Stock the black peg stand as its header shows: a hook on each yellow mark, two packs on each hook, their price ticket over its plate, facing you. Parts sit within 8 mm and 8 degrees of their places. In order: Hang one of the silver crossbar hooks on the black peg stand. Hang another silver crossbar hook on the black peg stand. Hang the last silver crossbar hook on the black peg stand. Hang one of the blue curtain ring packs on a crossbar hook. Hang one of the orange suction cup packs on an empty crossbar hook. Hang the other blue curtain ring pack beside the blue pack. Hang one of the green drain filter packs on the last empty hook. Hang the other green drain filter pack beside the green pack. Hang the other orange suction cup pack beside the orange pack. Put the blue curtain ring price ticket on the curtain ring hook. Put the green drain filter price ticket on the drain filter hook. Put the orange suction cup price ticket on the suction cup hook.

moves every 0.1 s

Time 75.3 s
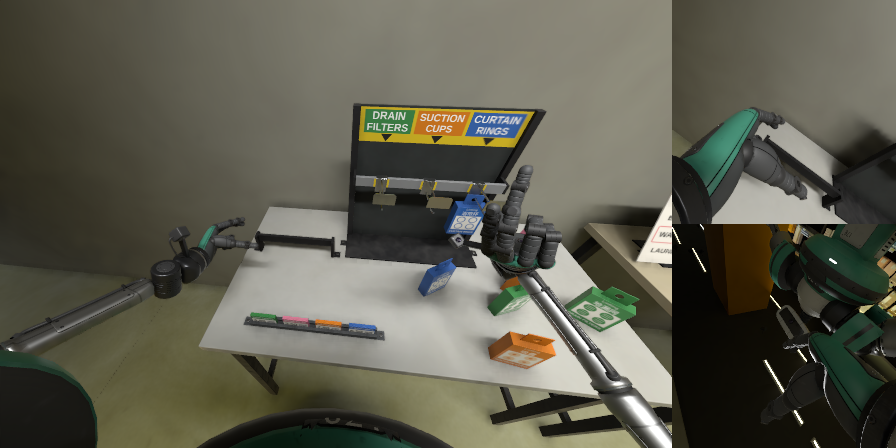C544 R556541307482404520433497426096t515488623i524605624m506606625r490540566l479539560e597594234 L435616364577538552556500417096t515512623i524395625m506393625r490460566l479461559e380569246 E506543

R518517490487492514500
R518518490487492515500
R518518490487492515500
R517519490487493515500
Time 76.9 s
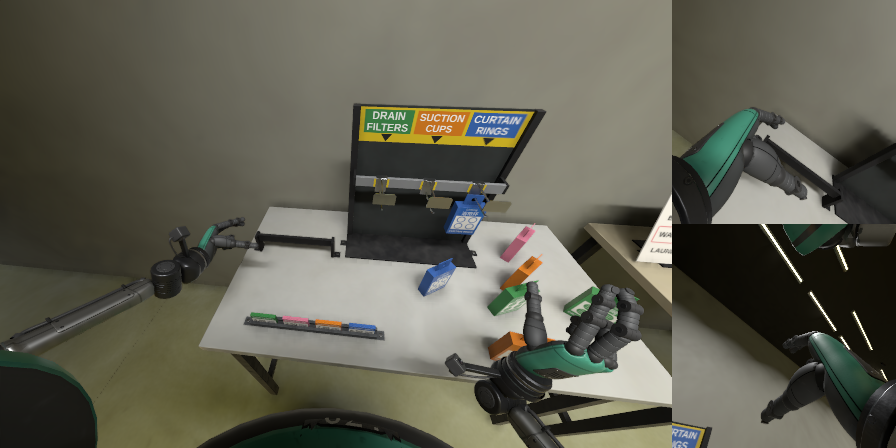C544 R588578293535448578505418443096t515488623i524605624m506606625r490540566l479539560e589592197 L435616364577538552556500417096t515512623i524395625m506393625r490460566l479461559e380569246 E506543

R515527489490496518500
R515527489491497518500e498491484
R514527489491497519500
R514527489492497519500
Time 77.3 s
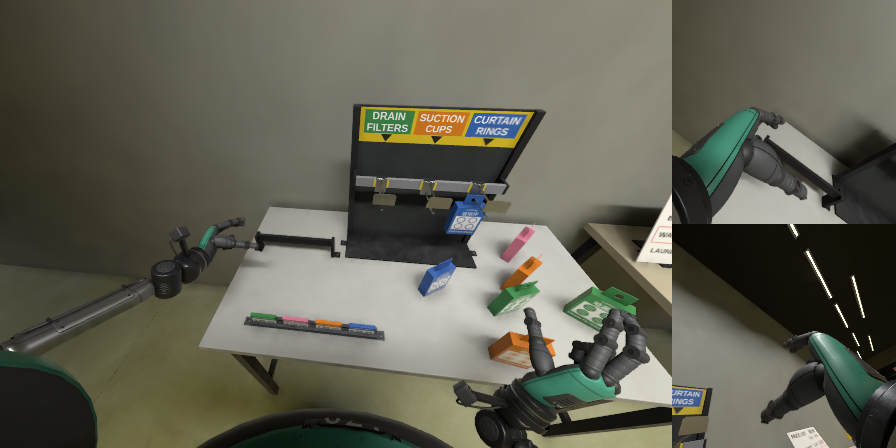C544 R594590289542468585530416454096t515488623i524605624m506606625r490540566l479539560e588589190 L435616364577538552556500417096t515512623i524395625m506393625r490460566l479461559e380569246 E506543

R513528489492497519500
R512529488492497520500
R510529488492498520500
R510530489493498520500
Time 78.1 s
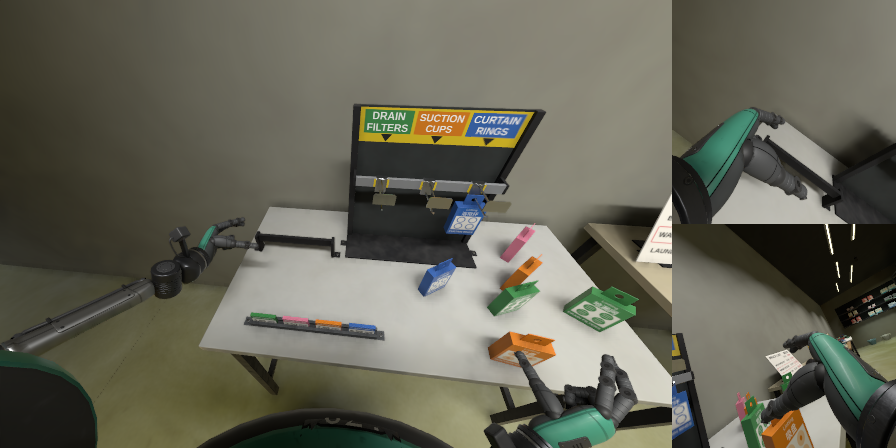C544 R602615281542509590574439471096t515488623i524605624m506606625r490540566l479539560e585582180 L435616364577538552556500417096t515512623i524395625m506393625r490460566l479461559e380569246 E506543

R505530491495499520500e501494494
R504530493496500521500
R504530494496500521500
R503528497497500521500
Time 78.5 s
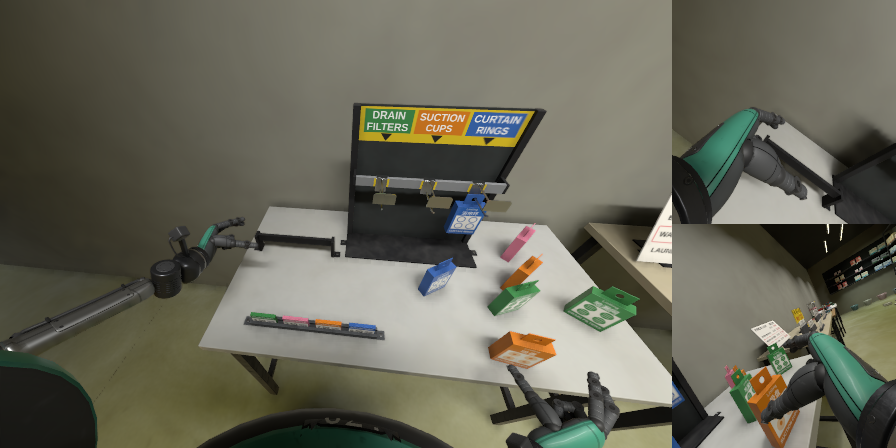C544 R603628278537525590588461474096t515488623i524605624m506606625r490540566l479539560e585580177 L435616364577538552556500417096t515512623i524395625m506393625r490460566l479461559e380569246 E506543

R503528499498500521500
R503527503499500521500
R503525505500500520500
R502521508500500518500
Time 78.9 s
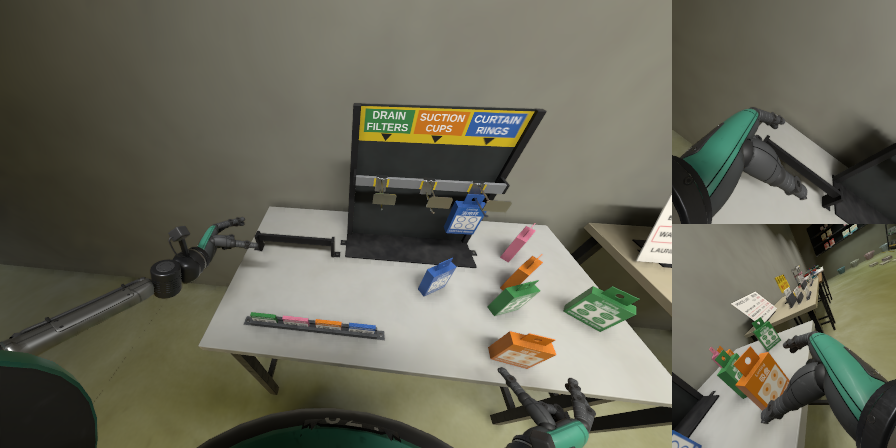C544 R604639279528534590596487475096t515488623i524605624m506606625r490540566l479539560e585580177 L435616364577538552556500417096t515512623i524395625m506393625r490460566l479461559e380569246 E506543

R502516509501500515500e504502505
R502510507501501510500e504502505
R501505504500500505500
R500503502
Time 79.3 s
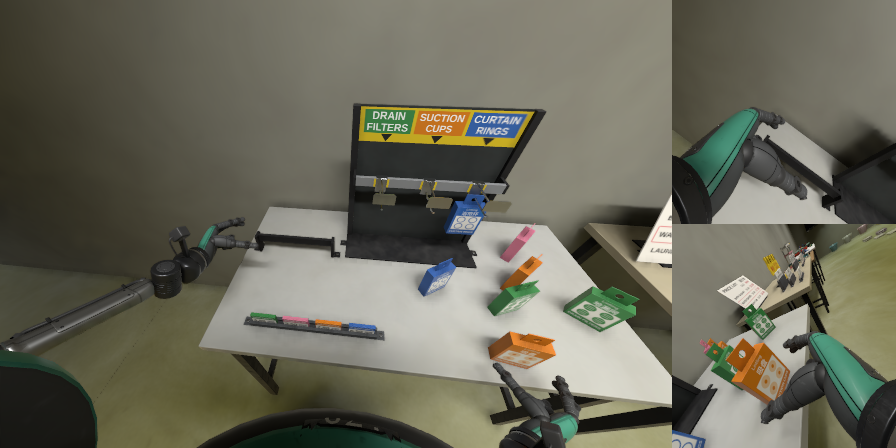C544 R605643282524536590597500474096t515488623i524605624m506606625r490540566l479539560e586581179 L435616364577538552556500417096t515512623i524395625m506393625r490460566l479461559e380569246 E506543

R500501501500500501500
R500500500
hold
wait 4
R504501505499500500500
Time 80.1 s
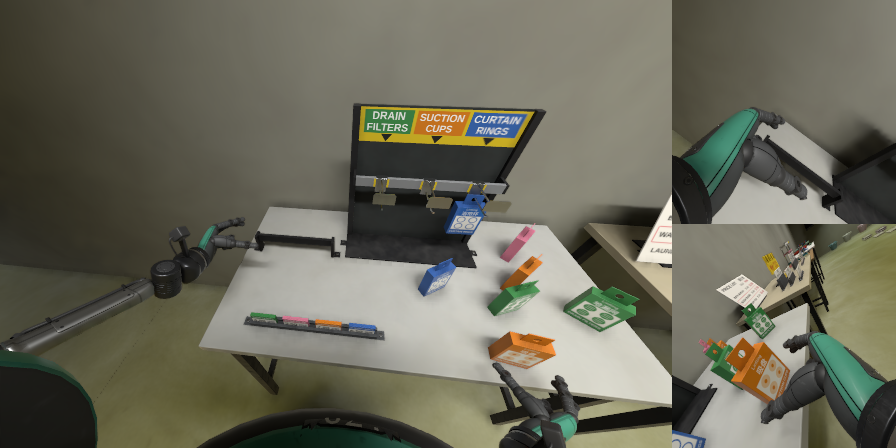C544 R605643282524536590597500474096t515488623i524605624m506606625r490540566l479539560e586581179 L435616364577538552556500417096t515512623i524395625m506393625r490460566l479461559e380569246 E506543

R507502510498501499500
R510504517
R510507521499502499500
R509508521499501500500
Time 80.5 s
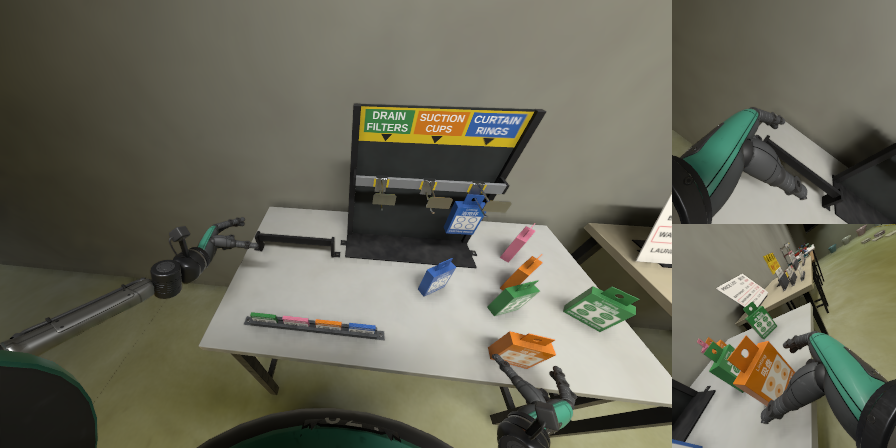C544 R608645288526537589596499473096t515488623i524605624m506606625r490540566l479539560e585585183 L435616364577538552556500417096t515512623i524395625m506393625r490460566l479461559e380569246 E506543

R506507518
R504505512
R502503507
R501501503
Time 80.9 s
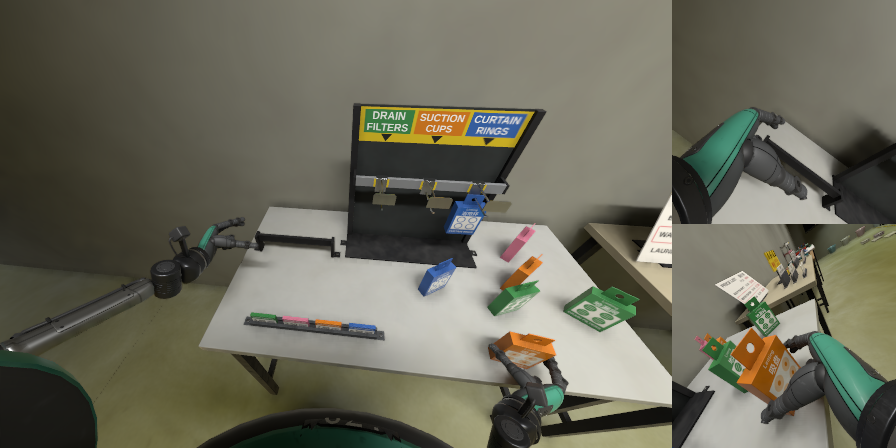C544 R610648293526538589596499472096t515488623i524605624m506606625r490540566l479539560e585588187 L435616364577538552556500417096t515512623i524395625m506393625r490460566l479461559e380569246 E506543

hold
hold
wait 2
Rt500505501i500492501m500495500
hold
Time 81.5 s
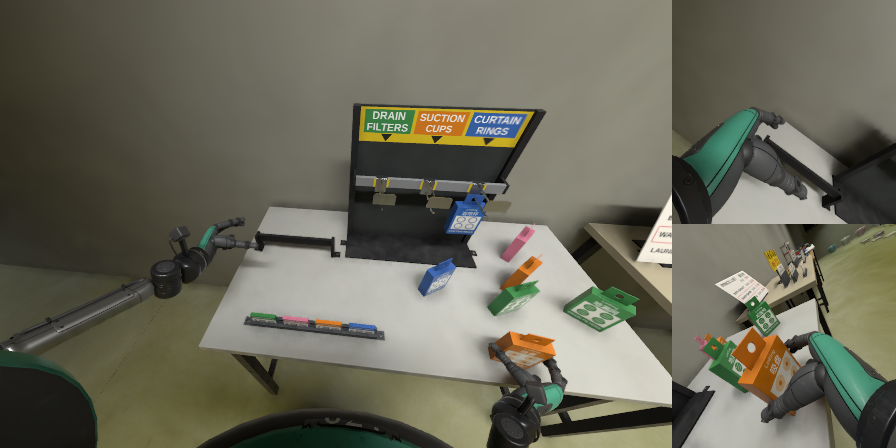C544 R610648293526538589596499472096t515490624i524601625m506604625r490540566l479539560e585589187 L435616364577538552556500417096t515512623i524395625m506393625r490460566l479461559e380569246 E506543

Rt500504501i500493501m500495500
Rt500507500i500495500m500495500
Ri500495500m500495500
Rm500495500
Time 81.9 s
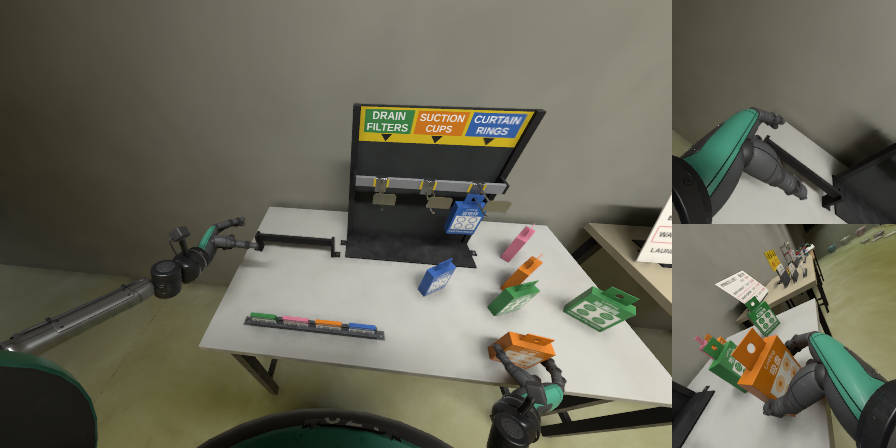C544 R610648293526538589596499472084t515497624i524595625m506598625r490540566l479539560e585589187 L435616364577538552556500417096t515512623i524395625m506393625r490460566l479461559e380569246 E506543

Rt500499500i500501500m500495500
Rt500499501m500495500
Rm500495500
Rm501500500
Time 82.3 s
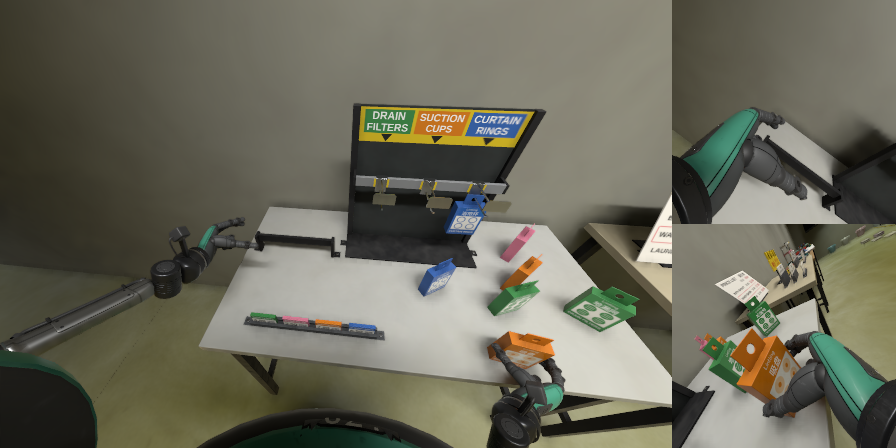C544 R610648293526538589596499472085t515495624i524596625m506593625r490540566l479539560e585589187 L435616364577538552556500417096t515512623i524395625m506393625r490460566l479461559e380569246 E506543

Rt500507501i500498500m500499500r500500499l500500499
Rt500512501i500495501m500497500r500500497l501500497
Rm500495500
Rm500494500r500500497
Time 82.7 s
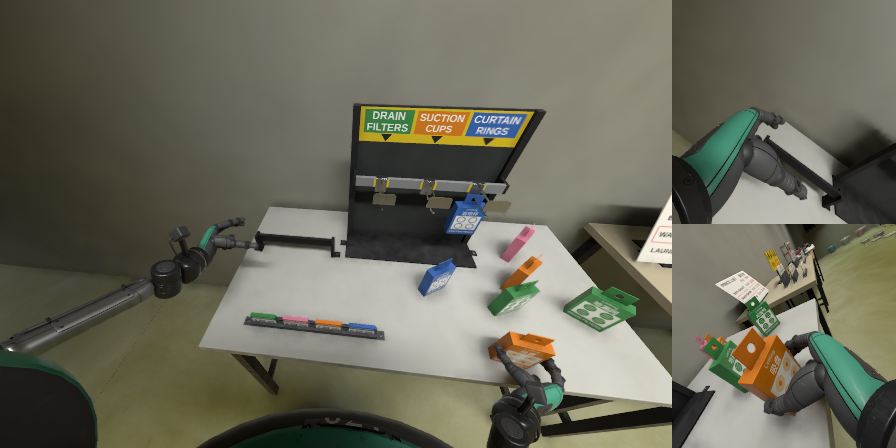C544 R610648293526538589596499472081t515499625i524594626m506594625r490540564l479539557e585589187 L435616364577538552556500417096t515512623i524395625m506393625r490460566l479461559e380569246 E506543

Rt500507501r500500497l501501497
Ri499496500r500500497
Rr500500497
R500499500r500500497l500500498
R500492500
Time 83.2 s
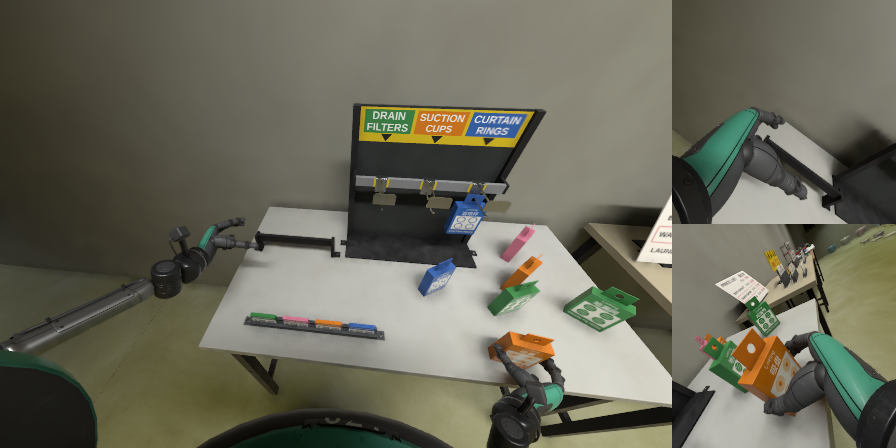C544 R610647293526538589596499472080t515498625i523593626m506593625r491540560l479540554e585589187 L435616364577538552556500417096t515512623i524395625m506393625r490460566l479461559e380569246 E506543

R498482502t501508501r500501497l500500498
R493470510
R488461518501499500500e504499501
R481457524501498500500r499501499l500501499e503503506
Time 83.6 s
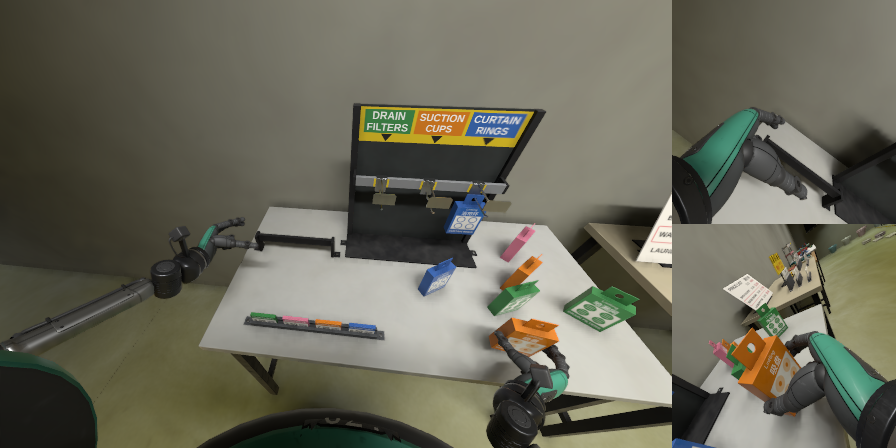C544 R607635298525538589596499473080t515498625i523593626m506593625r491541557l479540552e586587186 L435616364577538552556500417096t515512623i524395625m506393625r490460566l479461559e380569247 E506543

R476457527e500507510
R471459529500498500500
R469461529501497499500t500508501i500497501r500501499l500501499
R466465529501496499500
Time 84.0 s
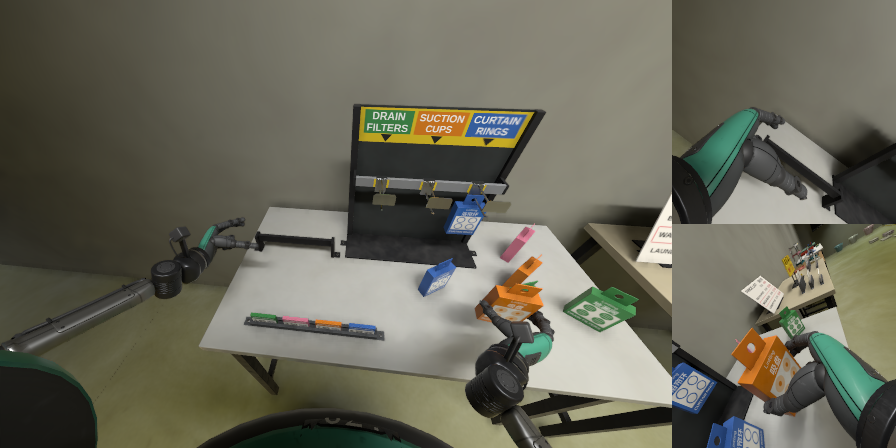C544 R595619309523538590597499476080t515498625i523594626m506593625r490542557l478541551e584592192 L435616364577538552556500417096t515512623i524395625m506393625r490460566l479461559e380569246 E506543

R464467530501496500500
R462470531
R461473532500497500500
R460477534500496500500
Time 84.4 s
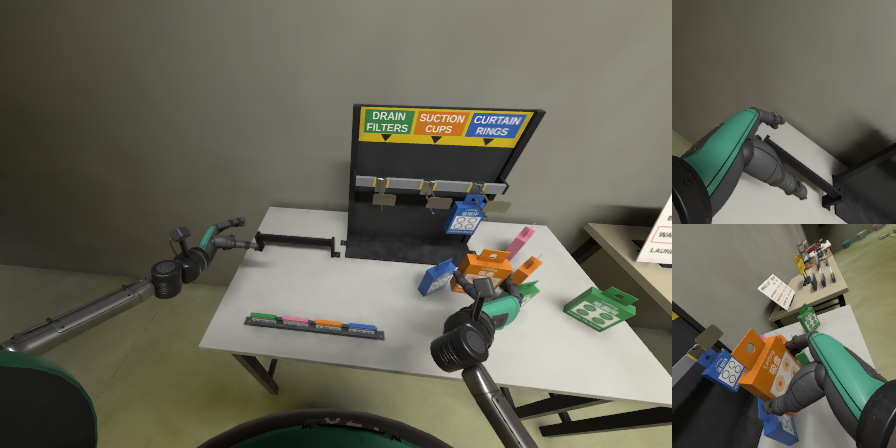C544 R580607322519538591598499480080t515498625i523594626m506593625r490542556l478542551e577601204 L435616364577538552556500417096t515512623i524395625m506393625r490460566l479461559e380569246 E506543

R460481536501496500500e480517542
R461487539501496500500
R464494542501495500500
R472505544500495500500e489505544
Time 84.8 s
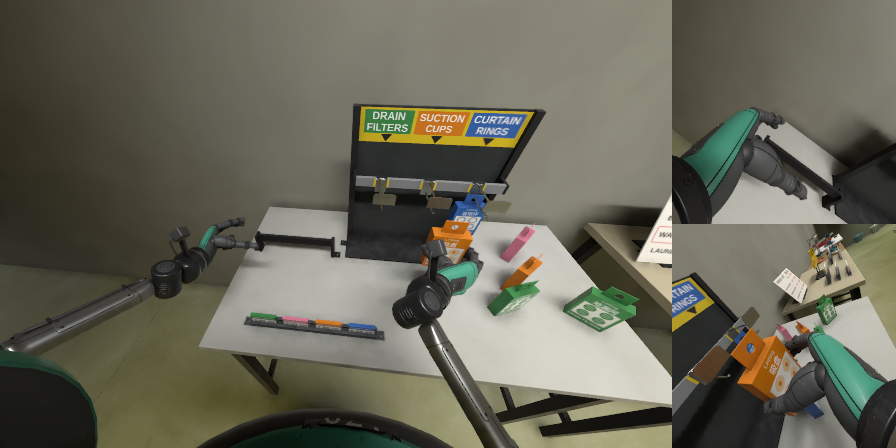C544 R564603338514537592599500486080t515498625i523594626m506593625r490542556l478542551e568607221 L435616364577538552556500417096t515512623i524395625m506393625r490460566l479461559e380569246 E506543

R481515544500496500500e500500542
R494522536500497500500e504498531
R503522526e503498517
R507517514500498501500
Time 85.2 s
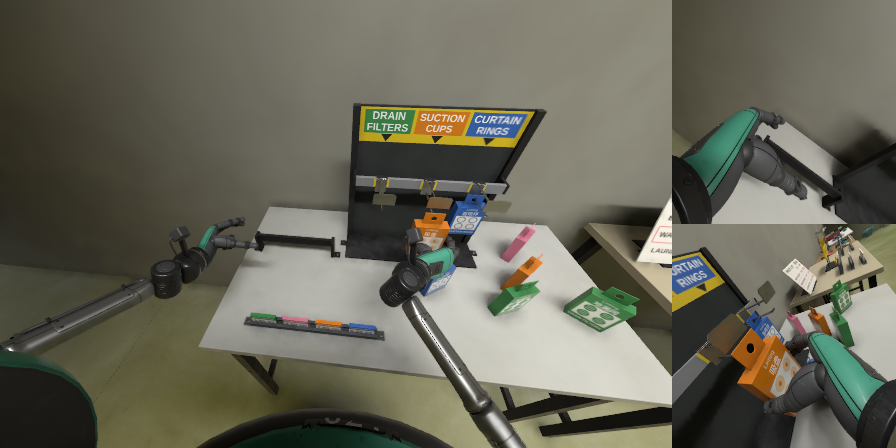C544 R562611352511537592599499489080t515498625i523594626m506593625r490542556l478542551e567606235 L435616363576538552556500417096t515512623i524395625m506393625r490460566l479461559e380569246 E506543

R505509507
R503504502
hold
hold
hold
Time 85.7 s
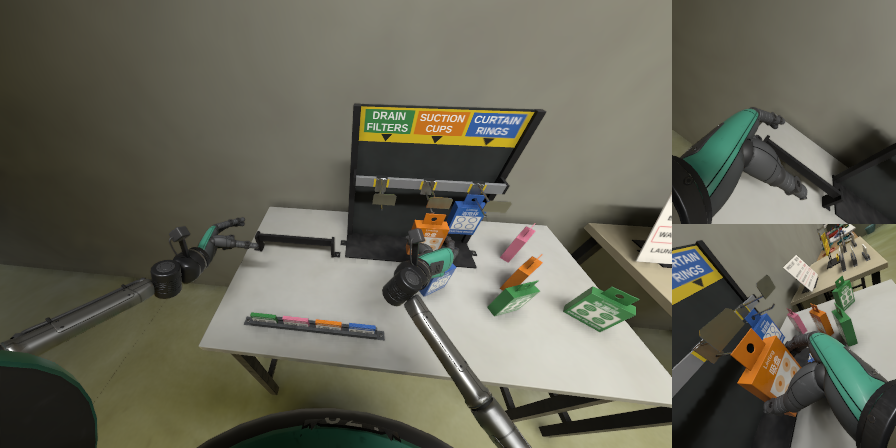C544 R563612353509537593599500490080t515498625i523594626m506593625r490542556l478542551e568606236 L435616364577538552556500417096t515512623i524395625m506393625r490460566l479461559e380569246 E506543

hold
R502500504500501499500
R504501509501502499500
R505501513
R504501514501501499500
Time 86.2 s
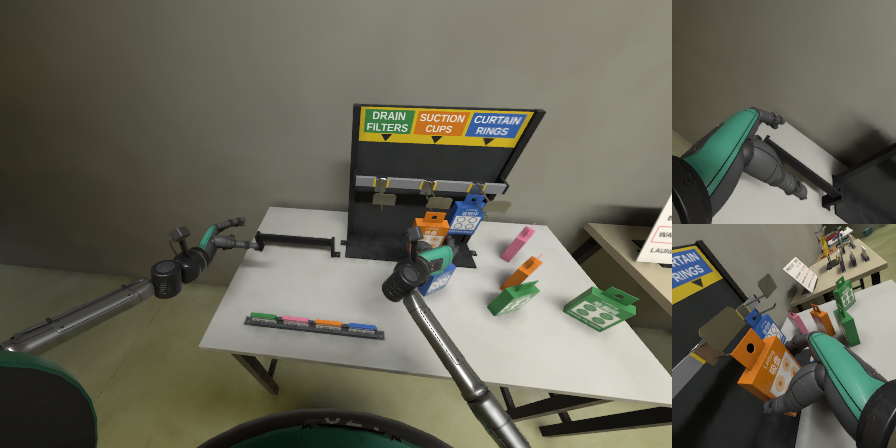C544 R564613356511536593599499488080t515498625i523594626m506593625r490542556l478542551e567606238 L435616364577538552556500417096t515512623i524395625m506393625r490460566l479461559e380569246 E506543

R503502513e501497513
R502502512e505496514
R502503512e508495515
R503504515e505496516
